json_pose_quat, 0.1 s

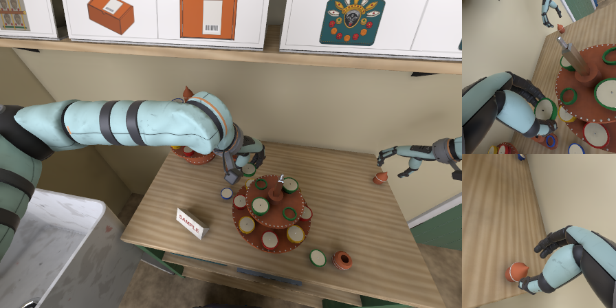R 562 -475 836, 0 0 -100, 77 64 0, 45, tips 12 10 105, 18 68 106, 3 68 105. L 458 -20 946, 1 1 -100, -66 75 0, 32, tips 13 -16 104, 18 -61 105, 3 -61 105. Base. Camera 193 3 1288, 67 5 -74, 6 -100 -1
{"right": {"position": [0.562, -0.475, 0.836], "rotation": [0.000, 0.422, 0.906, 0.000], "gripper": 0.045, "thumb": [0.012, 0.010, 0.105], "index": [0.018, 0.068, 0.106], "middle": [0.003, 0.068, 0.105]}, "left": {"position": [0.458, -0.020, 0.946], "rotation": [0.004, -0.350, 0.937, 0.001], "gripper": 0.032, "thumb": [0.013, -0.016, 0.104], "index": [0.018, -0.061, 0.105], "middle": [0.003, -0.061, 0.105]}, "base": [0.000, 0.000, 0.000]}

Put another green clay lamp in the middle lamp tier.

{"right": {"position": [0.562, -0.474, 0.836], "thumb": [0.013, 0.010, 0.105], "index": [0.018, 0.069, 0.106]}, "left": {"position": [0.443, -0.048, 0.948], "rotation": [0.003, -0.345, 0.939, 0.000], "gripper": 0.017, "thumb": [0.014, -0.027, 0.103], "index": [0.018, -0.053, 0.103], "middle": [0.003, -0.059, 0.104]}}
